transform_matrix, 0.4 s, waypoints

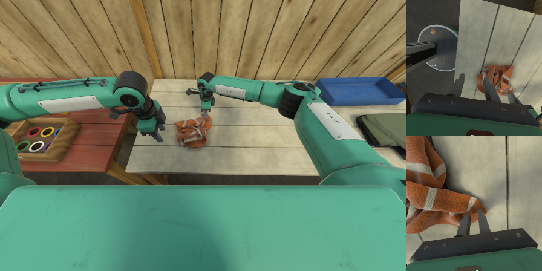R 650 -14 829, -6 0 -100, 100 -2 -6, 19. L 408 165 995, 0 -9 -100, 100 0 0, 44. Base. Head 0 58. Camera 126 1 1438, 53 0 -85, 0 -100 0
right matrix: 0.016 0.998 -0.063 0.650 1.000 -0.016 -0.004 -0.014 -0.005 -0.063 -0.998 0.829; gripper: 0.019
left matrix: -0.003 1.000 -0.005 0.408 0.996 0.003 -0.094 0.165 -0.094 -0.005 -0.996 0.995; gripper: 0.044
base: 0.000 0.000 0.000
head: 0.000 1.011

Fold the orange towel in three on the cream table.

right matrix: 0.012 1.000 -0.004 0.643 1.000 -0.012 -0.007 -0.014 -0.007 -0.004 -1.000 0.850; gripper: 0.044
left matrix: -0.003 1.000 -0.004 0.408 0.996 0.003 -0.093 0.165 -0.093 -0.004 -0.996 0.996
head: -0.001 1.009
